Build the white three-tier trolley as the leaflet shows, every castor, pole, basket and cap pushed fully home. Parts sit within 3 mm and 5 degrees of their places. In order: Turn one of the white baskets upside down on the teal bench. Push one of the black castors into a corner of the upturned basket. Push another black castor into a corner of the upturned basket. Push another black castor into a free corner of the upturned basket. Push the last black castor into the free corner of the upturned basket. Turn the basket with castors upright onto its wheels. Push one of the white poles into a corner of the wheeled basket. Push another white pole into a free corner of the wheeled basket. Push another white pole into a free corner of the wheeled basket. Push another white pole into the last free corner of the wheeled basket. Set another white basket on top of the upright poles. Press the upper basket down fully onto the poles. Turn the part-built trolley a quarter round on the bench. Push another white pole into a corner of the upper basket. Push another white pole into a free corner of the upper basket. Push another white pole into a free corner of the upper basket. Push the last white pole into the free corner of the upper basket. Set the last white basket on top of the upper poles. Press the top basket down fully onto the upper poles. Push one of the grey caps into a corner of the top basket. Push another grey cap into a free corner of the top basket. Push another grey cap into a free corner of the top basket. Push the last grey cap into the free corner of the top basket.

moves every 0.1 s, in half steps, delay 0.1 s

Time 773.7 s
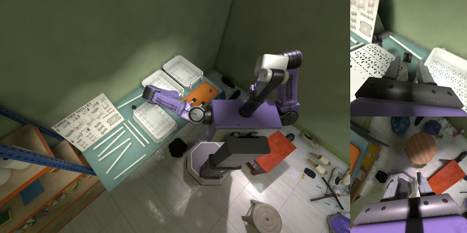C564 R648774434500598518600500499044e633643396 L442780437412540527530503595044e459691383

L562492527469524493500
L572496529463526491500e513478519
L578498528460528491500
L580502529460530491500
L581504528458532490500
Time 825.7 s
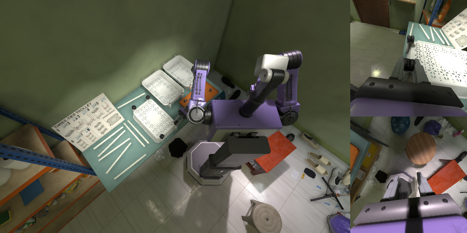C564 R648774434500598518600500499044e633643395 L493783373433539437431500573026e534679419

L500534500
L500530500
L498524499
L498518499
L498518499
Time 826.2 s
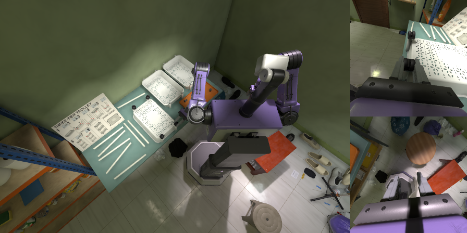C564 R649774434500598518600500499044e633643396 L493787373432538437432500573026e535684420

hold
hold
hold
hold
hold
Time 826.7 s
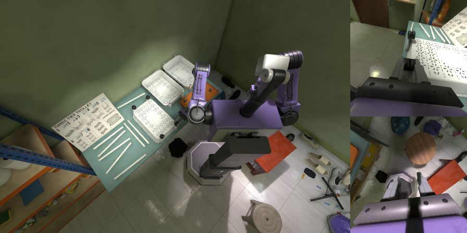C564 R649775434500598518600500499044e633643396 L493788373432537437432499573026e535685420

hold
hold
L497510498502500497518
L498504499
L498502499
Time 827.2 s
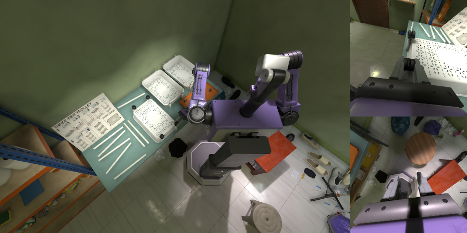C564 R649775434500598518600500499044e633643396 L494788373432537437432499573026e535685420

L500492500
L506492502
L509492504
L521482519
L533470533e499462492
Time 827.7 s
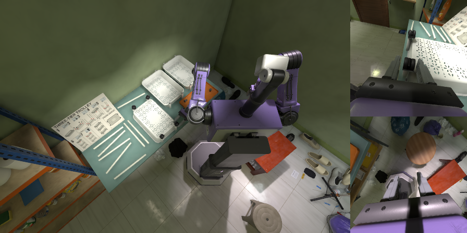C564 R649774434500598518600500499044e633643395 L494788374432539437432500573044e535684420

L543460543e504454488
L546460542
L534470531
hold
L507492507
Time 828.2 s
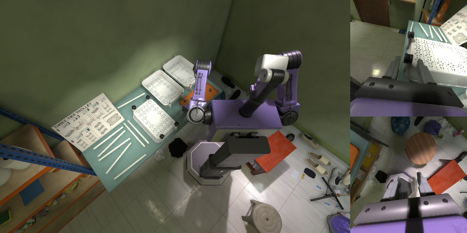C564 R648774434500598518600500499044e633643395 L501782380433539437432500573044e536676418

hold
hold
hold
hold
B498500496
B495500488
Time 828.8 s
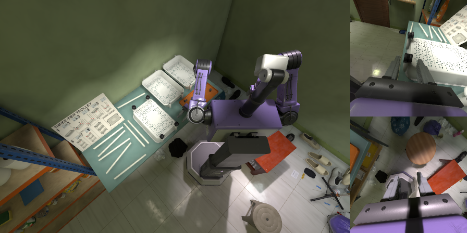C564 R648774434500598518600500499044e633643395 L502781381432539437432500573044e536675418

B490500478
B486500468
R503498495 B481501459
B478501450
L503500500 B474501443
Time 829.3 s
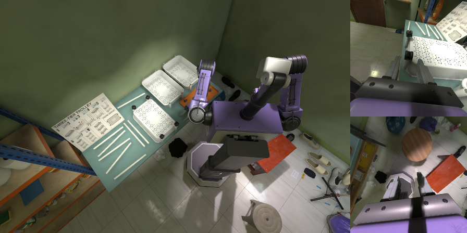C564 R656775424502598517600500491044e638643386 L505781382428539443438500578044e543675416

R501500498 B472502437
B468502429
B466502424
B463503420
R500498497 B462503415
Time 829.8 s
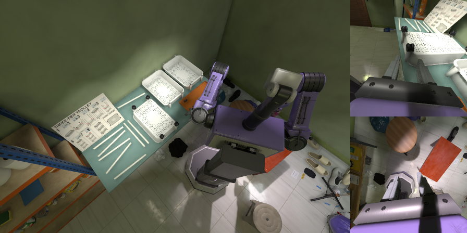C564 R673775392505598517595500469044e647643359 L517781385417539460457500590044e561676409

L500500500 B460503412
R500498497 B460503412
B459504409
B459504409
B459504411
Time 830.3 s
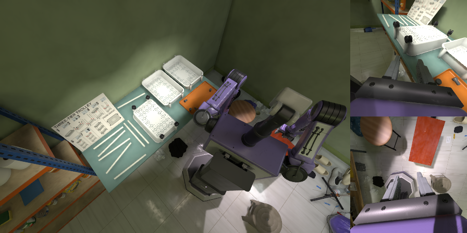C564 R684774343510598514582500442044e650643320 L534781383409539487486500599044e583676394

B461503415
B463503418
B464503422
B466503426
L499500502 B469502432
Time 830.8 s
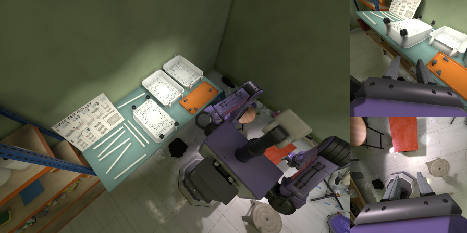C564 R680774294514598511561500421044e640643282 L548781377409539514515500599044e598676373

R499500502 B472502439
B475502446
B479502454
L499500502 B484501463
B487501472
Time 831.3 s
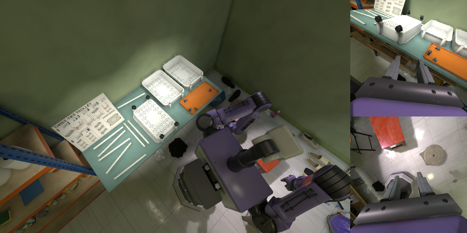C564 R669774262516598508544500410044e627643258 L556781370414539533535499594044e604676356

R502502504 L499502502 B491501481
B495501489
B496501498
R502500504 B489501504
B477501510
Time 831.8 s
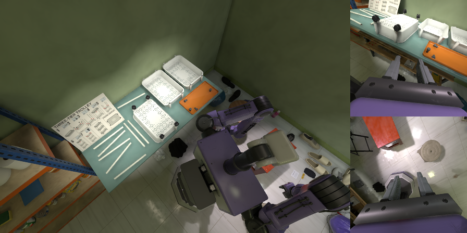C564 R664775254516598507538500408044e622643252 L558781368416539538541500591044e605676351

B465500518
B455499526
R491494499 L490498498 B446499531
B438498533
B432498536
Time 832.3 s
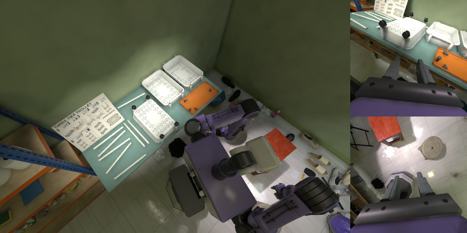C564 R651775253516598507542500409044e607643250 L540781363414539534537500593044e585676346

L498498499 B428497538
B426497537
L497498498 B426497538
B428497536
B432497534
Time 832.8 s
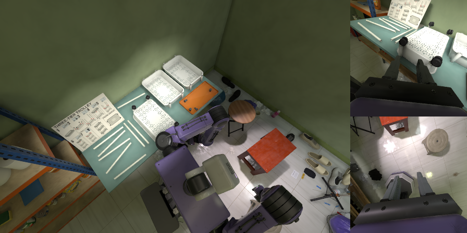C564 R618774250515598509553500415044e577643242 L494781345411539523525500597044e544676336

B437497531
B444498525
B453498520
B463498515
L506500502 B475499511
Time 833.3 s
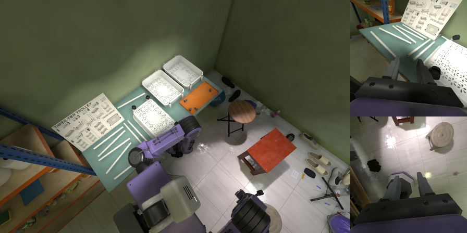C564 R593774245514598511561500421044e553643233 L460781327409539514515499599044e511676323

B486499504
B496499503
B500499509
B501499519
B500499530
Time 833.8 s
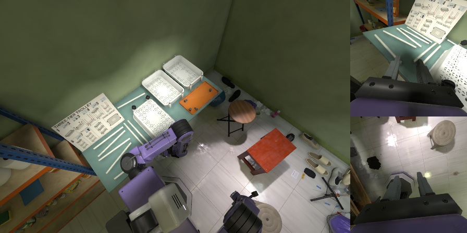C564 R588774244514598511564500423044e548643231 L452781322408539511512500599044e503675319

B500499540
L494500501 B500499548
R499500502 L497500500 B500499557
B500499564
L498500499500498500500 B500499571
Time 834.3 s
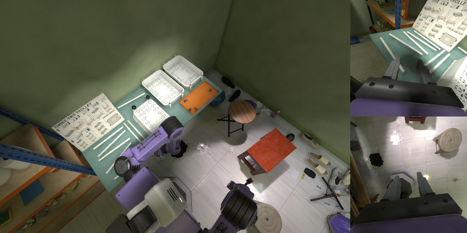C564 R584774258512598513572500431044e546643242 L441781320408539501500500600044e490675323

B500499577
R497498500 B500499582
B501499586
R499500502 B501499588
L500500500 B500499590
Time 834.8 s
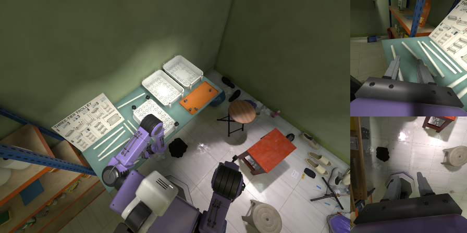C564 R571774290508598516589500454044e539643262 L415781308412539474471500596044e463675326

B500499590
B500499589
B501499587
B501499584
B501499579
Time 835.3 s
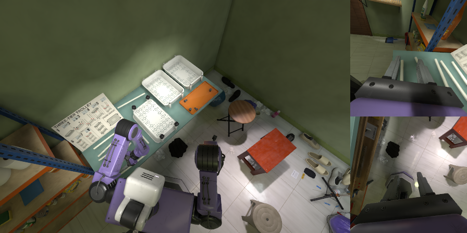C564 R546775318503598517599500483044e525643282 L393781288424539448443500583044e433675319

B501499574
B500499567
R501498498 B501498560
B501498552
L502500501 B501498543
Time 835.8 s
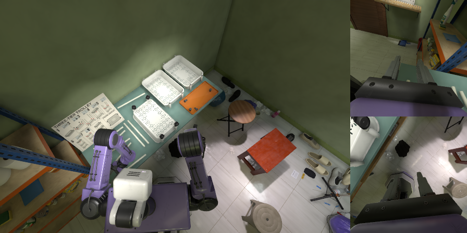C564 R521775334499598517600500508044e509643294 L380781267439539431425500566044e412675308

R503500500 B500498534
R503500500 B500498523
B501498513
R504500498 L502498501500502500500
hold
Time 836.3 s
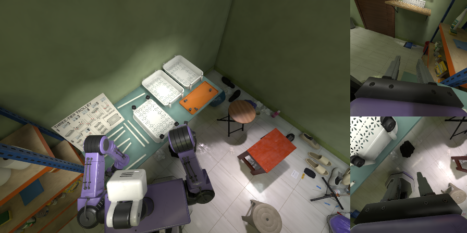C564 R510774339497598517598500519044e502643298 L376781258447539425418500558044e403676301

hold
hold
hold
R497502498498504503496 B500500500
R492506497495510507500
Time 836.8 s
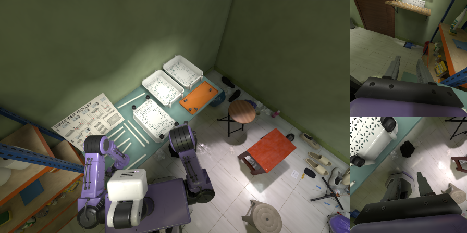C564 R510774339497598517598500519044e502643298 L376781258446539425419500558044e403675301

R486512495492520514500
R480516493489528519500
R477518494487534525500
R476520493486538527500
R476518493485540528500
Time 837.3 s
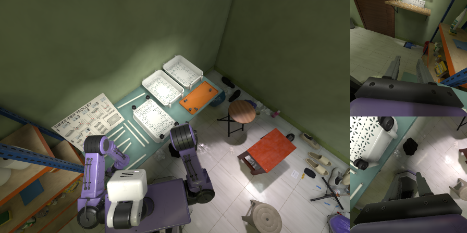C564 R507776338490599513599509507040e504645300 L377781258446539425419500558044e403675301

R476518493484542530500
R476516493484542530500
R476516493484542530500
R476516493484542530500
R475514494484542530500
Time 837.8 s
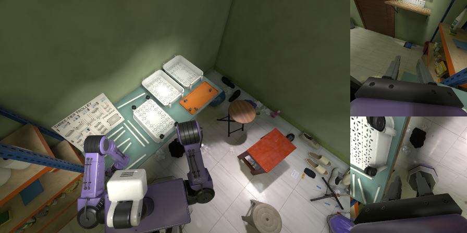C564 R503780337474596508594527479040e510647306 L376781258446539425419500558044e403675301

R475514494484542530500
R475514494484540530500e561524528
R475514494485540531500e564526528
R475514494485540531500e565528526
R475514494485542531500e559530524
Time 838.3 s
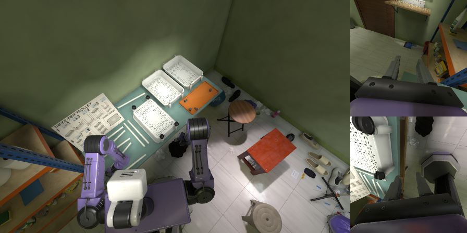C564 R498783336458590507578540452040e520652312 L376781258446539425419500558044e403675301

R475514497484542530500e557532523
R475512497484542530500
R475512497484540530500
R475512497485540531500
R477512498485540531500
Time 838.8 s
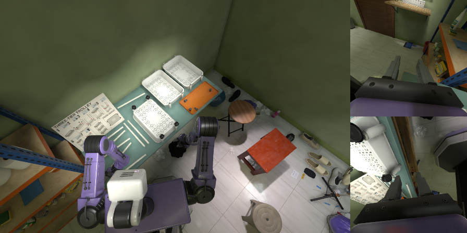C564 R493785335443582512553547429040e531658316 L376781258446539425419500558044e403675301

R477512498485542531500
R477512498484542530500
R477510498484542530500
R477510498484540530500
R477510498486540530500
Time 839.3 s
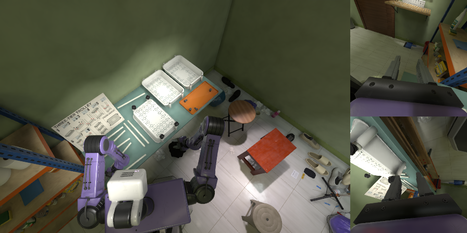C564 R489788335432571521522546414040e539666319 L377781258446539425419500558044e403675301

R477512498486540530500
R478512499486542530500
R480512501485542531500
R480510501485542531500
R480510501485542531500
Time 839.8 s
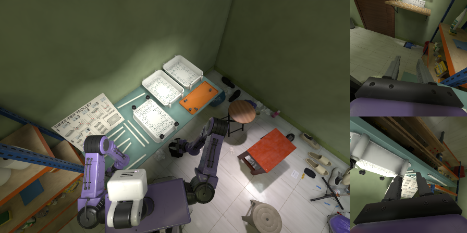C564 R484790335427560533490539408040e546676322 L376781258446539425419500558044e403675301

R480510501484542530500
R480510501485542528500
R480510501485542528500
R481510499486542530500
R483512500485542531500
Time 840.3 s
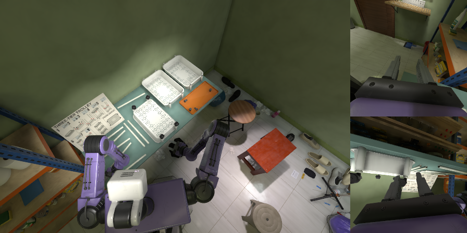C564 R481792335427550546462526411040e550688323 L377781258446539425419500558044e403675301

R483512500485542531500
R483512500485540528500
R483512500487536525500
R484512501489528519500
R487510501492520514500
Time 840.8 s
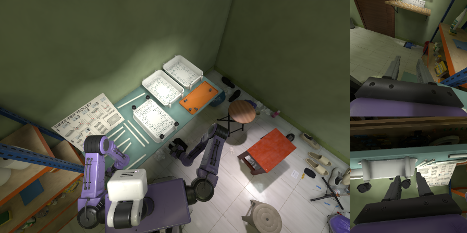C564 R477794335433541562434507425040e552700323 L377781258446539425419500558044e403675301

hold
R496504499
hold
hold
hold
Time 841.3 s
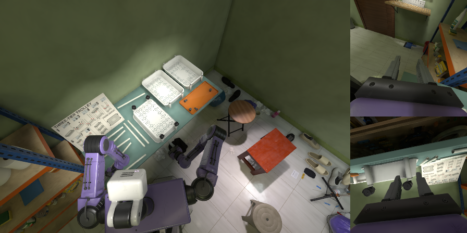C564 R475795335437539567428500431040e551704323 L376781258446539425419500558044e403675301

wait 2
R495504507
R490508515
R478516528502498501500
R468522539e477518505
R463526542e470518508
R462526544e468520507
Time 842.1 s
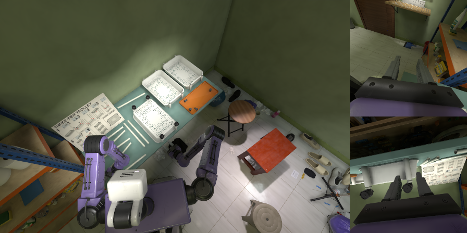C564 R473797338436539566428500431040e548706324 L377781258446539425419500558044e403675301

R466522537
R468518531
R477514523
R483510517
R489506512
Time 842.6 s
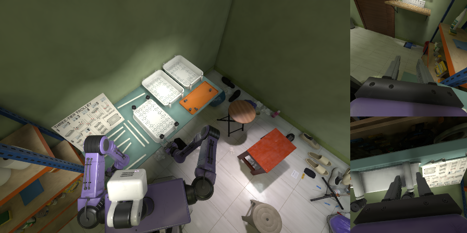C564 R466802345436538566428500430040e543709325 L376781258446539425419500558044e403675301

hold
hold
hold
hold
R500500500500500500460
hold
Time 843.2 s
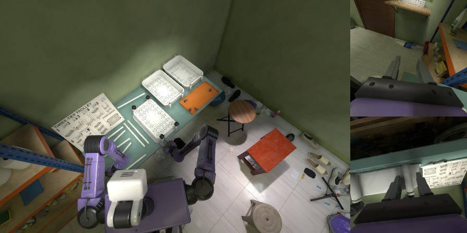C564 R465802347436539566428500430040e541709325 L376781258446539425419500558044e403675301

hold
hold
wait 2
R500496500497500500500 L503496507501498498494
R502490501495500504500 L505490513501494496500
R502480501491500509500 L513482531502488490500
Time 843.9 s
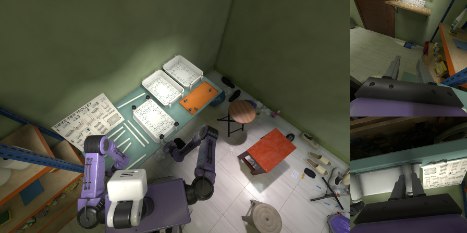C564 R465802347436539566428500430021e541709325 L377781258446539425419500558040e403675301

R502470501486500512500 L520476548504480483500
R503462502484500516500 L527474566506472477500
R503456502482500519500 L531476581508466471500
R505452503481500521500 L535478589509462467500
R505452503481500523500 L538480593510462465500
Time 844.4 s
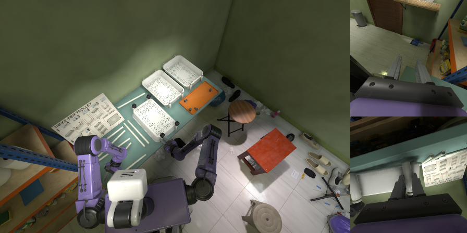C564 R466797347433539563429489431021e545705325 L380777267461546420412507547038e396669298

R505452503482500522500 L539482594511462466500
R507452505482500522500 L539484594511462466500
R505452506482500522500 L539484594514460466500e432506482
R505454506482500522500 L538484593514460466500
R505458506483500520500 L536484591514460466500
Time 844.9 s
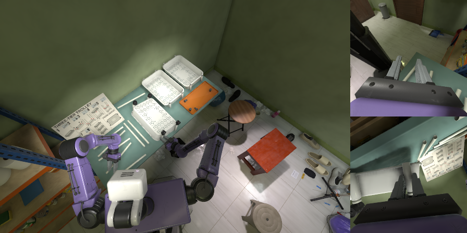C564 R467788348428538558431470434021e552698323 L388773285492557418407524526038e384666294

R505458506483500520500 L537486590514460466500
R507460505483500520500e538484480 L537486590516460467500
R507462507483500520500e539490479 L539484591517460468500
R508464506483500520500 L537484590517460468500
R507464507485500518500 L537482590517460468500
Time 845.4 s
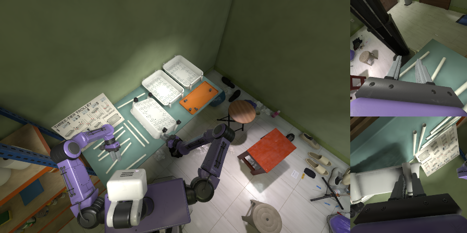C564 R467782349424536554435456438021e559693320 L394771300522562425409541507038e373670291

R508466506485500518500 L535484589519460467500
R507466507485502518500 L535482589519460467500
R507468507485502518500 L535484589519460467500
R507470507485500518500 L537482590519460469500
R507472507485500518500 L535482589519460469500
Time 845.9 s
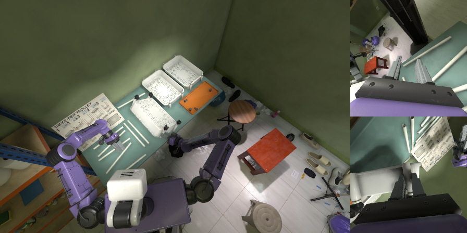C564 R469775350420532550441442444021e565691316 L401768317553562442420559491038e366675289

R510474507485500518500 L535482589521460471500
R509474509485500518500 L537482587521460471500
R509474509485500518500 L537482587521458471500
R507476507485500518500 L537482587521458471500
R509478509486502517500 L534480587521458471500
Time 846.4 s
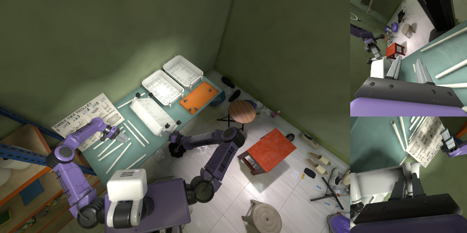C564 R470770352416528547449429451021e569690313 L407764334576555466437575481038e361680288

R510478507486502517500 L534480587521458471500
R509480509485500518500 L534480587522458472500
R509482509485500518500 L535480586522458472500
R507482507485500518500 L536480584524460473500
R509484509484500516500 L536480584524458473500
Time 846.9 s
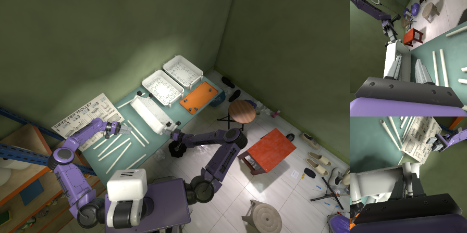C564 R472766354413523544458419459021e571689312 L414760352592540497460589479038e358686287

R510486507483500517500e506500495 L537482583524458473500
R509486509483500517500e506502495 L538482581523458475500
R510488507484500516500 L540484579525458476500
R509490509484500516500 L543486574523458477500
R509490509484500516500 L545488568522460479500
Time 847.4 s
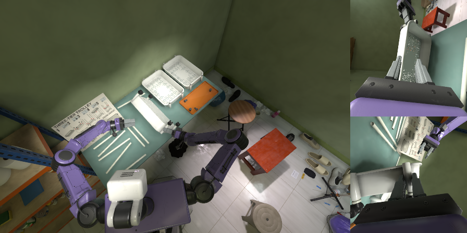C564 R474763355411517542468411468021e572689311 L421756367594522527481597485038e357694287

R505494506486500512500 L539492552518466481500
R504494505490500510500 L532496537514474488500
R502498501494500505500 L522498521509484491500
hold
hold
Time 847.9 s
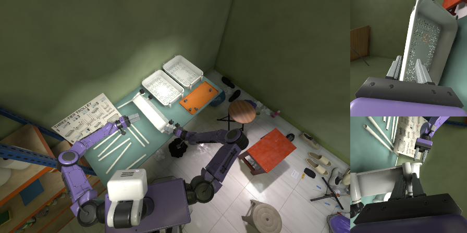C564 R475762356410513541475406475021e572689311 L428755377588508547494600494038e357701287

R500500500
hold
hold
hold
R498500499 L508498506502502501500
L520496514502504501500
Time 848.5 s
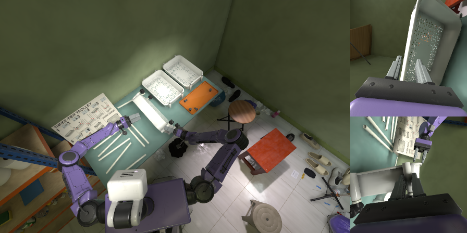C564 R475762356410513541476406476021e572689311 L428754378587506549495600495038e357702287

L538494527503508502500
L553494535502508504500
L564496538
L567498537500504503500
L561502531
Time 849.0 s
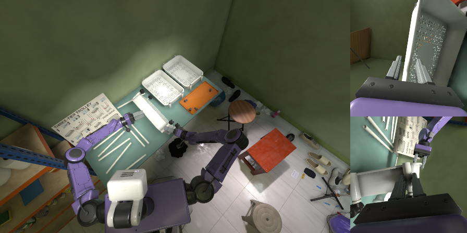C564 R475762356410513541475406476021e572689311 L436754383589507545493600497038e363703291

L552502527
L539502520
L528502515
L519502508
hold
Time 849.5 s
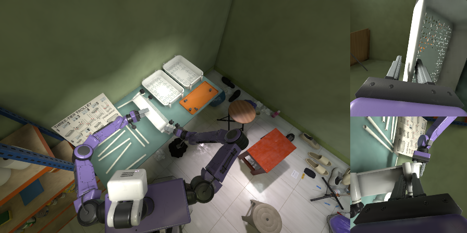C564 R475762356410513541475406476021e572689311 L445754387589508544493600497038e371705296

hold
L502500501
hold
L502500501500500500462
L500500500
hold
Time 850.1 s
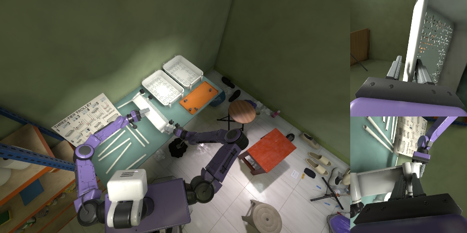C564 R475762356410513541475406476021e572689311 L446754388589508545493600497024e372706296

hold
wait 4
L501496498
hold
L501494498
hold
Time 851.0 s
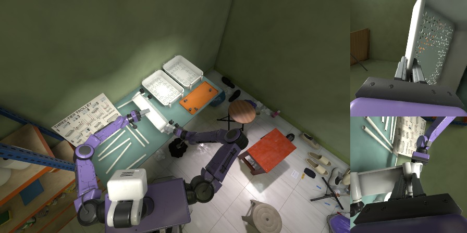C564 R475762356409512541477406476021e571689311 L446754388589508545493600497015e372706296

hold
hold
R500502500500500497515
hold
hold
